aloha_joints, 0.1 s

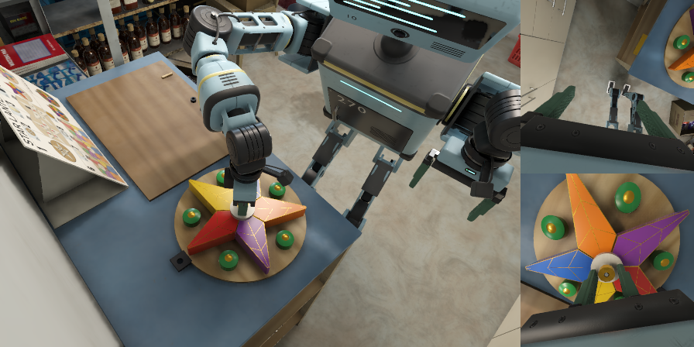R joints 139 23 -107 88 -74 81 115, 554 -100 77, 0 0 -100, 81 59 0, 35. L joints 157 57 -90 122 -58 104 -111, 376 251 238, 0 0 -100, 0 -100 0, 110. Torso joints 327. Base. Camera 934 151 784, -53 -30 -79, -59 80 9
[2.739, 1.001, -1.569, 2.129, -1.013, 1.817, -1.942, 1.00, 2.434, 0.397, -1.862, 1.535, -1.288, 1.415, 2.011, 0.32, 0.327, 0.000, 0.000, 0.000]

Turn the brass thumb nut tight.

[2.739, 1.001, -1.569, 2.129, -1.014, 1.817, -1.943, 1.00, 2.434, 0.397, -1.861, 1.534, -1.288, 1.416, 2.011, 0.00, 0.327, 0.000, 0.000, 0.000]
